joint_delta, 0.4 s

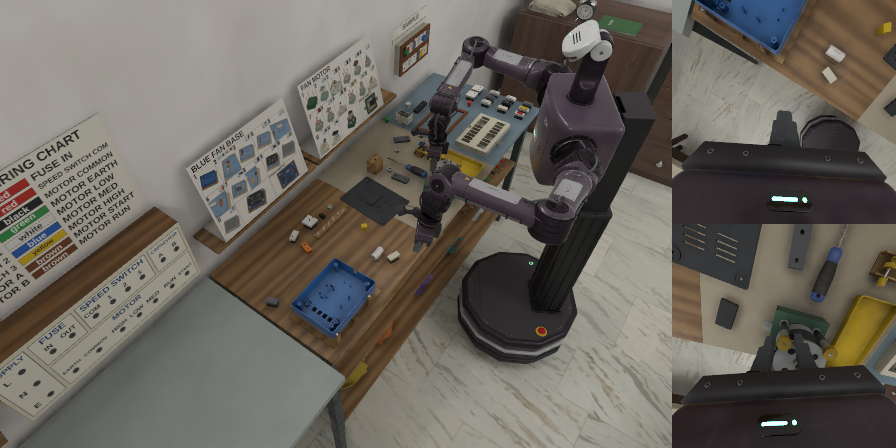R joints 96 32 -102 104 -79 2 171, 456 -108 145, 1 0 -100, -17 -98 0, 29. L joints 122 65 -120 101 -80 3 119, 512 375 237, 20 6 -98, -7 -99 -8, 0. Torso joints 755. Base. Camera 562 1321 1440, 14 -64 -76, -99 -14 -6

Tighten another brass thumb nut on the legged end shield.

R587481388517583557072500 B500500500
